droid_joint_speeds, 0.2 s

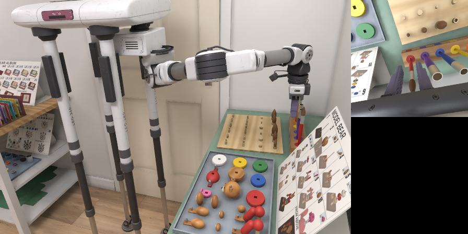R joints 45 105 -92 96 -75 86 -129, 769 36 181, 1 1 -100, 1 100 1, 27. Torso joints 643. Base. Camera 686 -1002 615, -33 85 -41, 94 33 -6

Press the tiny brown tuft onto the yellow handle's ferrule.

[0.13, -0.13, -0.29, 0.48, -0.23, -0.37, 0.29, 0.67, -0.003, 0.000, 0.000, 0.00]
